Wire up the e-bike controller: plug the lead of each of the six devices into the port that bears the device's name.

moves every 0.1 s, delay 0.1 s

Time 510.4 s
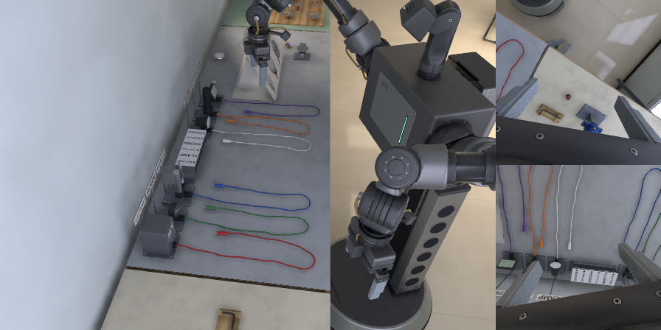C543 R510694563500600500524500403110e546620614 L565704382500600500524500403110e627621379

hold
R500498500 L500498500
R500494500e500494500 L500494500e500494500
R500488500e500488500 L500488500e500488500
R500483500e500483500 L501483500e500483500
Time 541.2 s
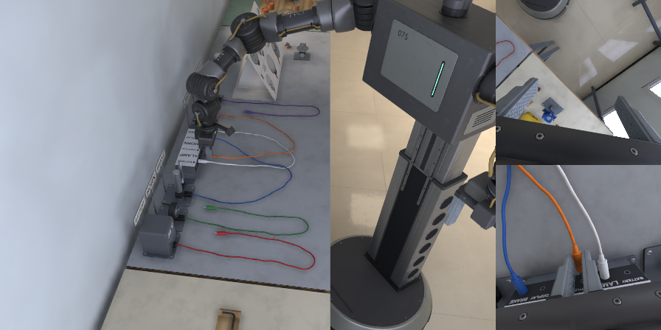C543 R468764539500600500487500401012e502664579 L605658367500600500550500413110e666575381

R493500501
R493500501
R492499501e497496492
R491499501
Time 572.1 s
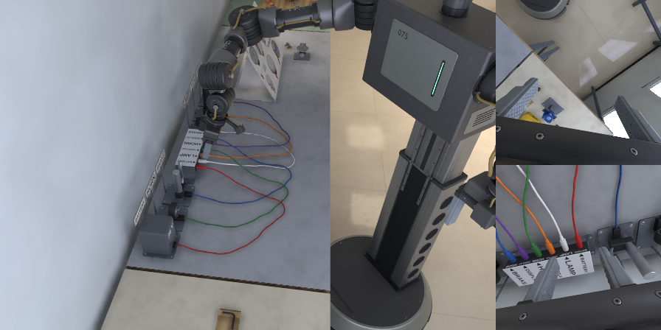C543 R469740522474597502488499401065e500657577 L605658367500600500550500413110e666574381

hold
hold
hold
hold
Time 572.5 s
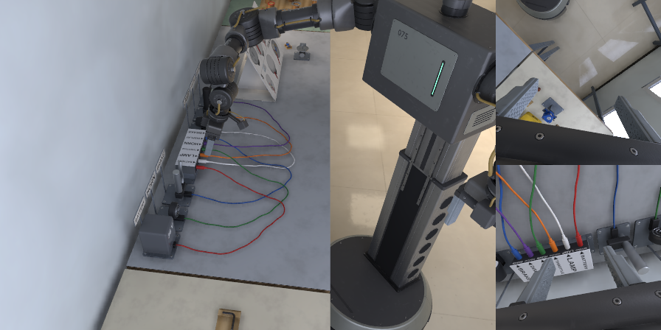C543 R470737522475597503488500401070e500659577 L605658367500600500550500413110e666574381

hold
hold
hold
hold
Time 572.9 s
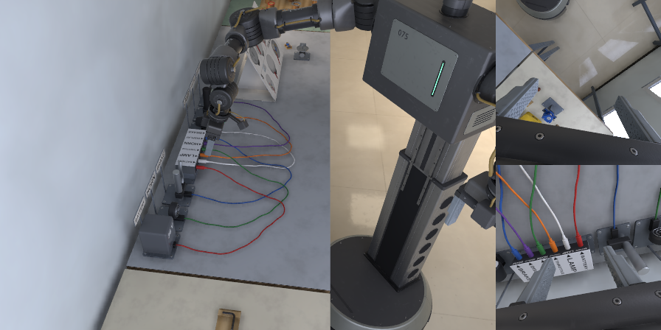C543 R470737522475597503488500401070e500659577 L605658367500600500550500413110e666574381

hold
hold
hold
hold
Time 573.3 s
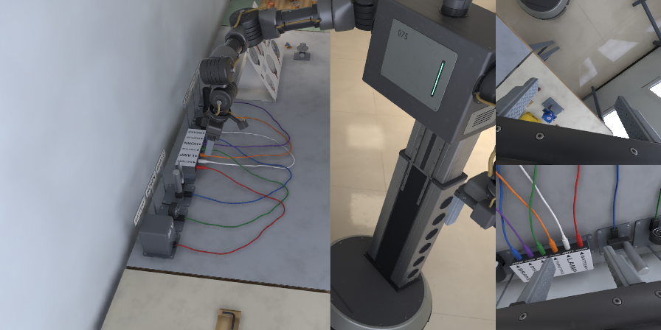C543 R470737522475597503488500401070e500659577 L605658367500600500550500413110e666574381

hold
hold
hold
hold
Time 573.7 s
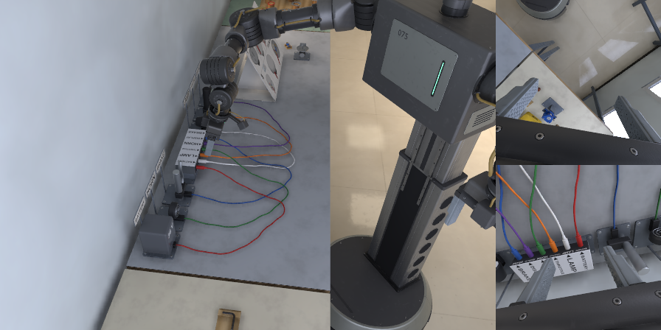C543 R470737522475597503488500401070e500659577 L605658367500600500550500413110e666574381

done
